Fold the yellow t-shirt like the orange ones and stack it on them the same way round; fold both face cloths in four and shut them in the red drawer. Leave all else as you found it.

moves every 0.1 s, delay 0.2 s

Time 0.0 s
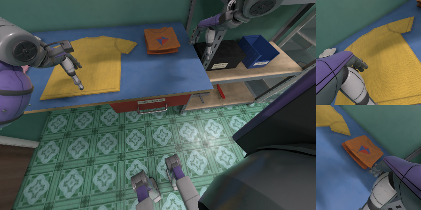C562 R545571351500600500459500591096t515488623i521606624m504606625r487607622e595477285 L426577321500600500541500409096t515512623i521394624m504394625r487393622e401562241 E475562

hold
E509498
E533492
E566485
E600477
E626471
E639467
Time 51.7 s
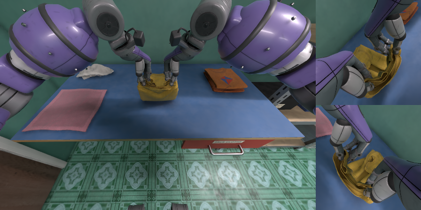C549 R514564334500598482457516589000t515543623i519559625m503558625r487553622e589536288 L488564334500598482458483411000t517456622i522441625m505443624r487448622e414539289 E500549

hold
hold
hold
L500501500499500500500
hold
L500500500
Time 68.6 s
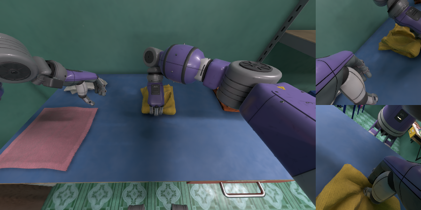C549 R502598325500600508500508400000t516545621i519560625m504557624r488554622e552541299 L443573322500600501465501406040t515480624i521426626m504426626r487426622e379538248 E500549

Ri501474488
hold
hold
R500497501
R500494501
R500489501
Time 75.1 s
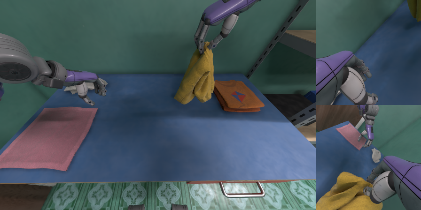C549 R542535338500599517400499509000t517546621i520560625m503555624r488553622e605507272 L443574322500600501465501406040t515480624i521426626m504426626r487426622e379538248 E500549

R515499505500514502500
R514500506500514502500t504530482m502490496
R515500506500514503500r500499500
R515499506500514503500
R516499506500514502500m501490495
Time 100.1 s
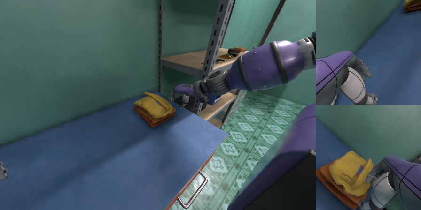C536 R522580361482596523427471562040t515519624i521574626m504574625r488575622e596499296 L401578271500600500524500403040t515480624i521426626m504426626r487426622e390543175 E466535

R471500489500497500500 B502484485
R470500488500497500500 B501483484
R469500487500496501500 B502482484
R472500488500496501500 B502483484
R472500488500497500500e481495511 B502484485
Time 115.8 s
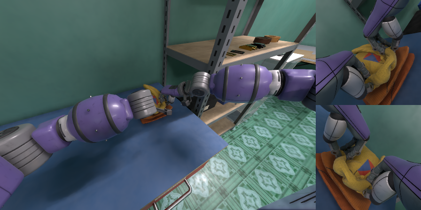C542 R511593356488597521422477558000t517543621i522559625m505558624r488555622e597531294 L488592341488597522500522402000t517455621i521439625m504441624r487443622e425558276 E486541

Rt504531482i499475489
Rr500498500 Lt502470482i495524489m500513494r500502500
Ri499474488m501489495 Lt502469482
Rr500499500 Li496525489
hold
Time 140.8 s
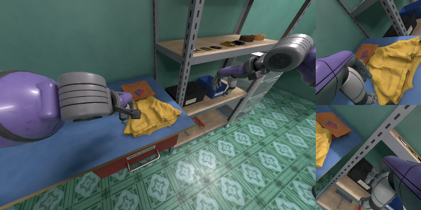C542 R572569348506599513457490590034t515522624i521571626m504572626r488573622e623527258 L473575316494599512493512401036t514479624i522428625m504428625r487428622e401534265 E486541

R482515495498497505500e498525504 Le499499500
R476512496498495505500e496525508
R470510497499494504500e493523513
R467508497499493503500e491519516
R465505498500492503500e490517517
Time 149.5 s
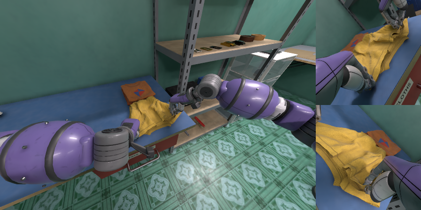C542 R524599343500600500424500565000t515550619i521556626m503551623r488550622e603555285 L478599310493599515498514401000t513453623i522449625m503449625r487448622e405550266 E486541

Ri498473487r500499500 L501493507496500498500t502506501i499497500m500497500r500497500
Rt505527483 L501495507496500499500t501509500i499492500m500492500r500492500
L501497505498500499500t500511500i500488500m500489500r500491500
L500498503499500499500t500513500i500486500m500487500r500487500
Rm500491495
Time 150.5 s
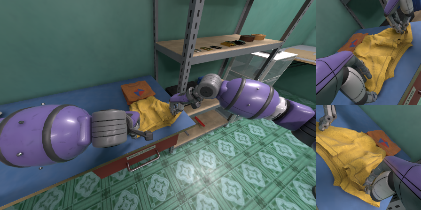C542 R524599343500600500424500565000t516550620i522556626m503550623r488548622e603554285 L478595313497600508498508400032t515477624i521429625m504429625r487429622e405546267 E486541

Rr500499500 L502507496
L503509495
L502509496
L501509498
L500508499
L500505500
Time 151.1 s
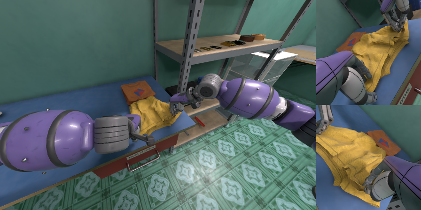C542 R524599343500600500424500565000t516550620i522556626m503550623r488548622e603555285 L479599311497600508498508400033t515477624i521429625m504429625r487429622e406549267 E486541

L500504500t500499500i500501500m500501500r500502500
L500503501t500496500i500502500r500506500
L500502502t500499500i500501500r500503500
L500502502t500498500i500502500r500503500
L500502502t501490498i500506499m501503500r500503500
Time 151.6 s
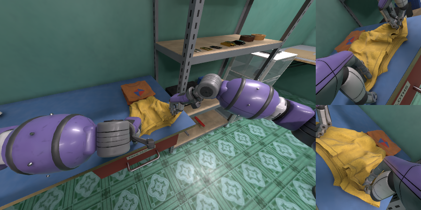C542 R524599343500600500424500565000t516550620i522556626m503550623r488548622e603555285 L479601312497600508498508400030t515475624i521430625m504430625r487432622e406550267 E486541

L500502502t502479494i500511497m501506498
L500502502t503471489i499517495m501509497r500503500
L500501502t502476490i499515495m500509497r500503500
L500500503i500510497m500507499r500503500
Lt501490495i500511496m500505499r500503500
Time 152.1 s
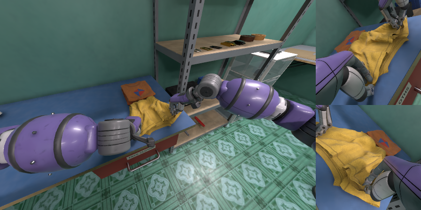C542 R524599343500600500424500565000t516550620i522556626m503550623r488548622e603555285 L479601313497600508498508400000t517450617i520443622m505440622r487437622e406550267 E486541

L500500502t502492497i500511496m500503500r500504500
L500500502m500503500r500504500
L500500502t501495499i499510497
L500500502t501498500i499509498m500501500r500503500
Lt501501502i499507499m500500501
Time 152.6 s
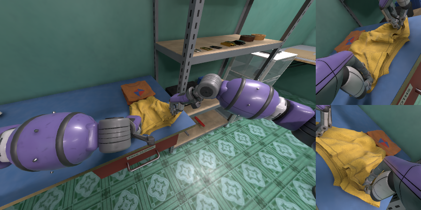C542 R524599343500600500424500565000t516550620i523556626m503550623r488548622e603555285 L479601314497600508498508400000t516449617i521443623m504444622r487442622e407550267 E486541

Lt500504502i500504499m500499501r500503500
Lt500504502m500499501
Lt502491496i500510496m500503499
Lt504478488i499518492m500507497
Lt505474484i499520490m500509496
Lt505476485i499521490
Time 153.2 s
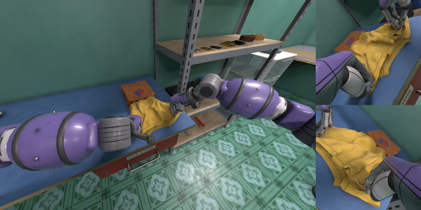C542 R524599343500600500424500565000t516550620i523556626m503550623r488548622e603555285 L479601314497600508498508400000t516452619i521444624m504445623r487446622e407550267 E486541

Lr500501500
Li500522490m501507497r500502500
Lt505477486
hold
Li499523489
Lm501508497r500501500
Lt505476485
Lr500501500
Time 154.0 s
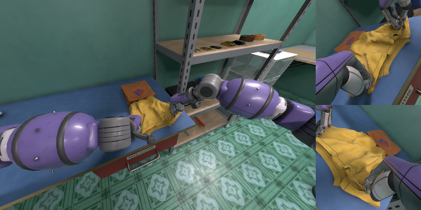C542 R524599343500600500424500565000t516550620i523556626m503550623r488548622e603555285 L479601314497600508498508400000t515448618i522445625m504448623r487448622e407550267 E486541

R500499500 L500499500m500508496r500501500
R500496500500501500500 L499496500i497523489m500509496e500494501
R500493501500503500500 L498492501t505476484
R501489502500504500500 L496488502499500500500r500501500
R501486503500505500500 L494484502498500499500t505475484i498525488
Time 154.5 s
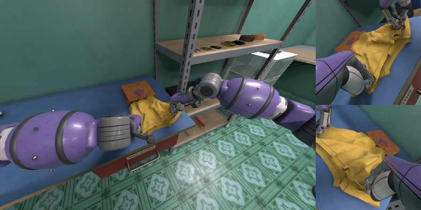C542 R524597343500600500425500566000t516550620i523556626m503550623r488548622e603554285 L479599314497600508498508400000t515448619i521444625m505449624r487450622e406548267 E486541

R501483504500506500500 L493481503
R501482504500507500500e498491505 L492479503498500499500m500509495
R501482505500508500500 L491479504t505474483
R501482507500509500500 L489479505498500499500r500499500
R501482508500510500500 L488480506498500499500e494485495
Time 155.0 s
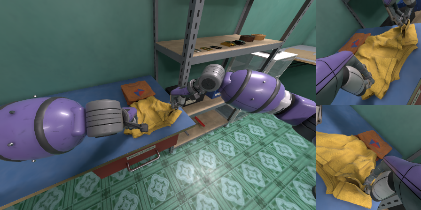C542 R524589345500600500433500575000t516550620i523556626m503550623r488548622e603551287 L475589316498600505499504400000t515448619i522445625m505449623r487450622e403542265 E486541

R501483508500511500500 L488481507498500499500t504479487i497521490m500507496e494485495
R501483509500511500500 L488481509498500499500t502487492i498515493m500505498
R501484510500511500500 L488483509498500499500t501494496i499511496m500502499
R500483511500511500500 L488483510t500502500i499505499m500500501
R499484510500511499500 L489484510499500500500t499510503i498500501m499498502
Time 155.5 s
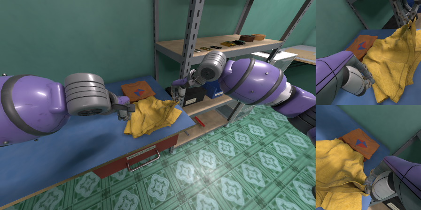C542 R525579350500600500451500587000t516551620i523556626m503550623r488548622e600548290 L468579320500600501499501400000t515449619i524446625m504449624r487449622e399536263 E486541

R499484510500512499500 L489484513t499509502i499500500
R499485510500512500500 L489485513m500498501
R499487510500511500500 L490488512t500500499i500502499m500500499
R498489509501509500500 L492490511t502482492i499511495m501505496
R499492507501507500500 L494492509t500508502i499500500m500501500
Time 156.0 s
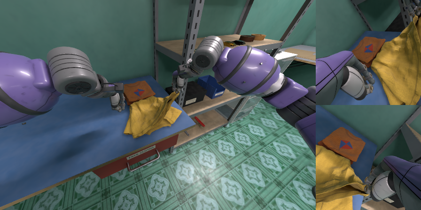C542 R524571356500600499470501595000t516551620i523556626m503550623r488548622e594546295 L463571326500600500499500400000t514457621i522447625m504448625r487449622e398532262 E486541

R499495504500504500500 L497495506t500508503i499501501m500501501
R499498502500502500500 L499498502t500507503
Lt500502501
R500500500 Lt500500501m500501500
Lt500499501
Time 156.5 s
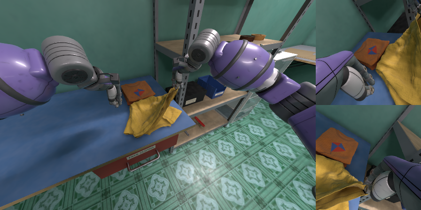C542 R524569357500600500475500597000t516551620i523556626m503550623r488548622e592545297 L462569329500600500499500400000t514462624i522449626m504450625r487449622e399531262 E486541

hold
Lt501500500i499496499m500495500r500494500
L502502498t501500500i499495500
L505504495501499500500i500496499r500496500
L509507492501498500500t500503500i500496500m500496500r500496500
L512509490502497501500e505500505
L515512488502497501500t500506500i500494500m500494500r500495500
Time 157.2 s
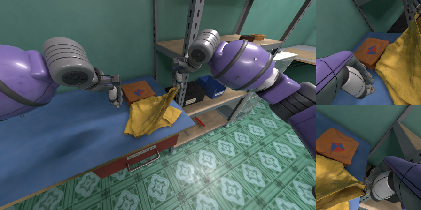C542 R524569357500600500475500597000t516551620i523556626m503550623r488548622e592545297 L463570327500600501500501400002t515462624i521445625m504445625r487444622e399532262 E486541

L516514487503497501500t500503500i500497500m500497500r500497500
L515517486503497501500t500506500i500494500m500494500r500494500
L514518487503497501500t500503500i500497500m500497500r500497500
L514520488502497501500t500507500i500493500m500493500r500493500
L513520490502496501500t500503500i500497500m500498500r500498500
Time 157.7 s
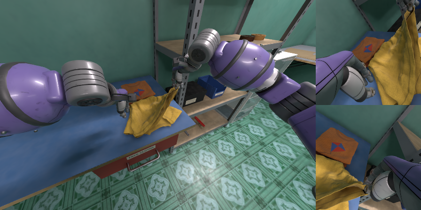C542 R524569357500600500475500597000t516551620i523556626m503550623r488548622e592545297 L471579320498600506506506400017t515469624i521437625m504437625r487436622e402536266 E486541

L513521490503496501500t500506500i500494500m500494500r500494500
L512522491503496501500t500503500i500498500m500498500r500498500e511513508
L510523492503496501500t500505500i500496500m500495500r500495500e511512507
L507521493502496501500m500498500r500497500e510512506
L505517495502497501500i500497500m500497500r500497500
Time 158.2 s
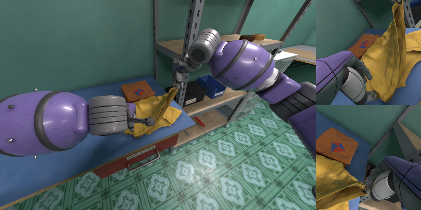C542 R524569357500600500475500597000t516551620i523556626m503550623r488548622e592545297 L477589315496599510512511401029t515475624i521431625m504431625r487431622e408543270 E486541

L504513497
L502510498
L501511499
L500510500
L500508500
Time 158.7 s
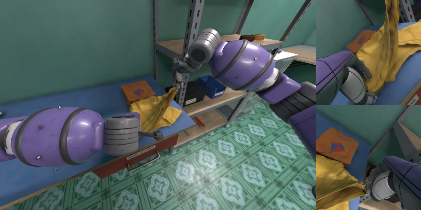C542 R524569357500600500475500597000t516551620i523556626m503550623r488548622e592545297 L479597313494599512515513402035t514478624i521428625m504428625r487427622e411547271 E486541

L500506500
L500505501t501499500i500501500m500502500r500502500
Lt501496500i500502500m500501500r500505500
L500501501499500499500t500499500i500501500r500502500
L500500502498500499500t500497500i500502500m500501500r500504500
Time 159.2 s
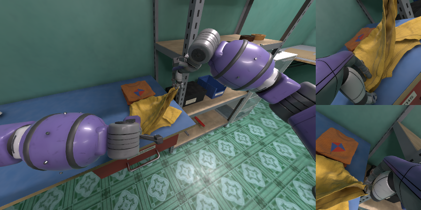C542 R524569357500600500475500597000t516551620i523556626m503550623r488548622e592545297 L479600314494599513515513402033t515477624i521429625m504429625r487429622e411549271 E486541

L499500502t501488497i500507498m500504499
L499500502499500499500t500498500i500503500m500504500r500501500
L499500502498500499500t501493499i500504500r500502500
L500500502t502480493i499512497m501506498r500503500
L500500502498500500500t504464483i499521492m501511496r500504500
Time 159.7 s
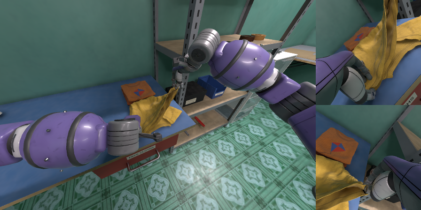C542 R524569357500600500475500597000t516551620i523556626m503550623r488548622e592545297 L479600315496599510516510402022t516470623i521434625m504432625r487433622e410549270 E486541

L500500502498500499500i499519493m501511496r500504500
Lt502483492i500514495r500504500
L499499502499500499500t502490496i500512496m500504500r500504500
L499500502498500499500t502493498i500511497m500502501r500504500
L499500503t499519508i500497502m499496504r500500499
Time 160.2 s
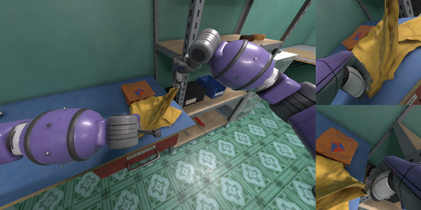C542 R524569357500600500475500597000t516551620i523556626m503550623r488548622e592545297 L479600315497600507516508402000t516447616i520443623m505443621r487439622e410549270 E486541

L500500502499500500500t500511506i500498501m499496502r500502500e500496501
L500499503t500513506i500498501m500497502r500502500
L499499503t500502503i500502501m500503501r500505500
L499500503m500503501r500506500
L499500503t500497500i500504500m500504500r500505500
